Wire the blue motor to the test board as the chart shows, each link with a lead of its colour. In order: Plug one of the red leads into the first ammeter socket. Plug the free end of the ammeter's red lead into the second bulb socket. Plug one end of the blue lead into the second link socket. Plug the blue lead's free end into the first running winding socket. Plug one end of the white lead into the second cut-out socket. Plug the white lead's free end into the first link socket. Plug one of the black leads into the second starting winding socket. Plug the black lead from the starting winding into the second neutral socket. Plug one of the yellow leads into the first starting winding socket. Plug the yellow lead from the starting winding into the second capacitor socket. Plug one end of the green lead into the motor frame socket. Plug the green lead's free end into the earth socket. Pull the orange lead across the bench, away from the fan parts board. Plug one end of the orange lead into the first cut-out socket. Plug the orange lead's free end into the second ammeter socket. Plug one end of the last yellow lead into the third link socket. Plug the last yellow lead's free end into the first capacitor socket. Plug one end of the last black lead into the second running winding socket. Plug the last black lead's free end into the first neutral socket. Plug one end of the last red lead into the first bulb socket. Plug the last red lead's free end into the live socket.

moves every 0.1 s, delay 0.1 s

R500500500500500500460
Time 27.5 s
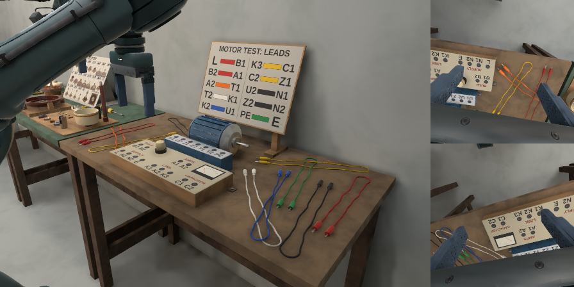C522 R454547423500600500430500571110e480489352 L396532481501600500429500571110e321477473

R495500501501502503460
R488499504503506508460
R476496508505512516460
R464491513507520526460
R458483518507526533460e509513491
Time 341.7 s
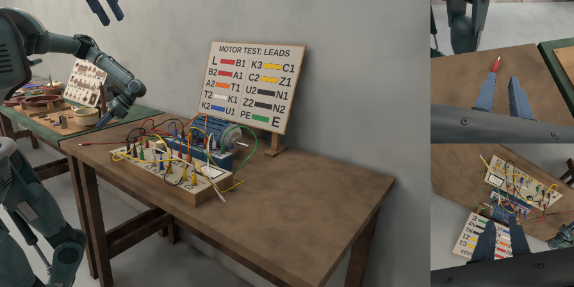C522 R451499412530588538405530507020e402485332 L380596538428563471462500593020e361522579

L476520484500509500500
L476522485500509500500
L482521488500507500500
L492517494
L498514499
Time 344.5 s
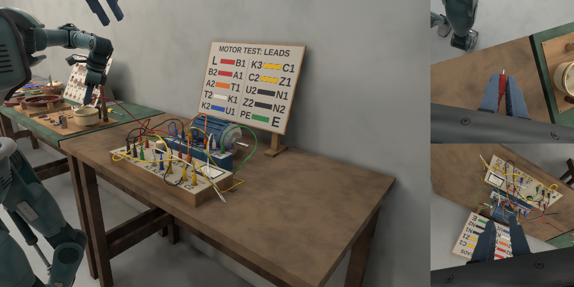C522 R451499412530588538405530507020e402485332 L381566529465593504468483593011e348512582

L557487488511496475500e543494492
L559497482510496475500e550496487
L556501472509497474500e557500481
L546502460509497473500e564501473
L530502448508497473500e572497458
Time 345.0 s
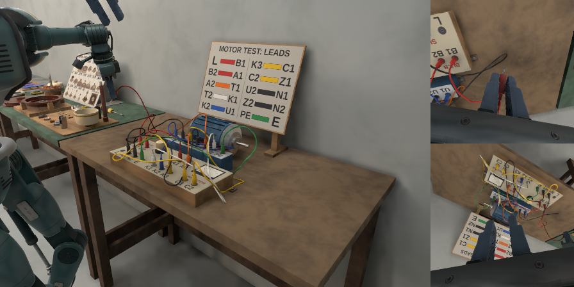C522 R451499412530588538405530507020e402485332 L410561520508597524453483587011e372510577

L518510444507497474500e574488444
L511524450506497475500e568486432
L507537461504498477500e554498430
L505548474502499481500e538516440
L503551486501499488500e521529459
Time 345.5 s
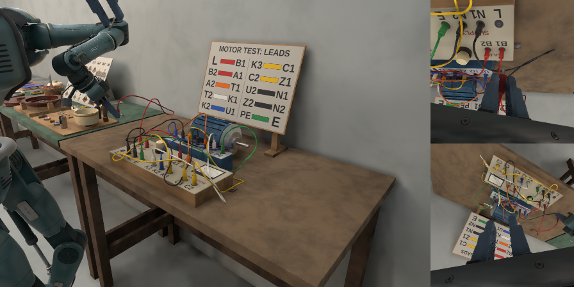C522 R451499412530588538405530507020e402485333 L419576494551577538444497583011e413509540

L502545493500499494500e508534481
L502535497e500530495
L501523500e498518499
L500512500e500506500
L500504500e500501500
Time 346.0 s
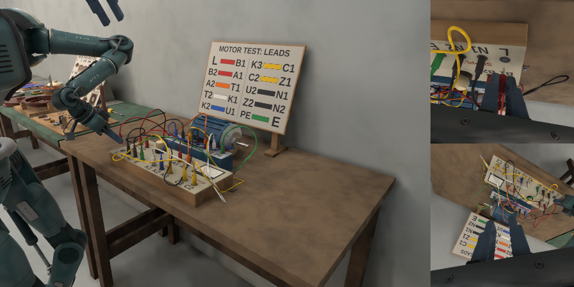C522 R451499412530588538405530507020e402485332 L420593492555574539443500582011e414521535

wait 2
L500500500
hold
L500501500
L500504500
L500506499501500500500
